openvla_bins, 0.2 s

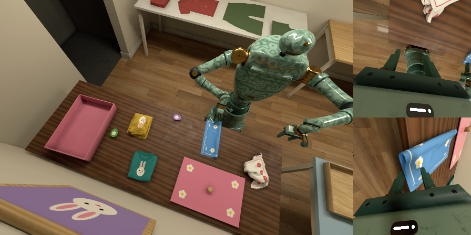R 311 33 1232, -27 90 33, -11 32 -94, 44. L 704 130 986, -4 42 91, -95 -29 9, 60. Base. Camera 1124, 5 -42 -90

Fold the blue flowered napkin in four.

129 128 128 128 128 128 63 128 128 128 128 128 128 138 128 128 128
